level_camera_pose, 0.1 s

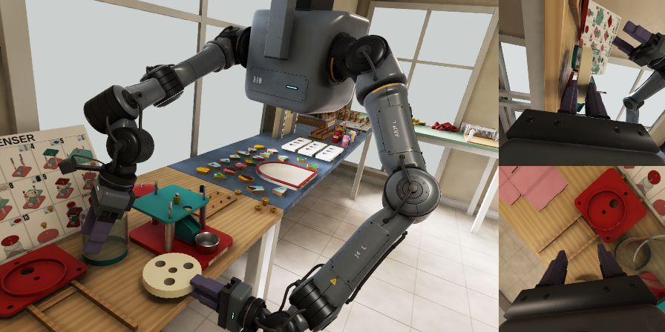R -273 396 543, -33 93 -19, -50 0 86, 57. L -53 504 556, -88 1 47, -1 -100 0, 19. Base. Camera 550, 4 35 94, 99 -12 0
R432599386467593481450500586057 L487626389412501547499400500019 B500500500

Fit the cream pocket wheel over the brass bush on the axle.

L487618389412500547500400500009
